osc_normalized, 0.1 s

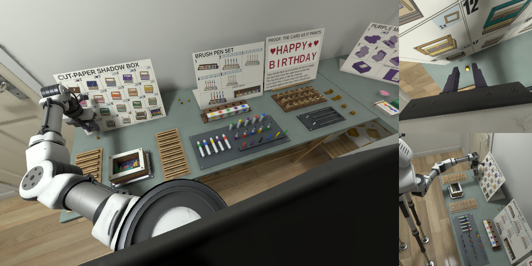R 819 334 50, 1 -1 -100, -19 -98 1, 30. Base. Camera 238 -24 638, 54 -19 -82, -33 -94 0

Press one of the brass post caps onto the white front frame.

[-0.001, 0.000, -0.005, 0.000, 0.000, 0.000, 0.46, 0.000, 0.000, 0.000]
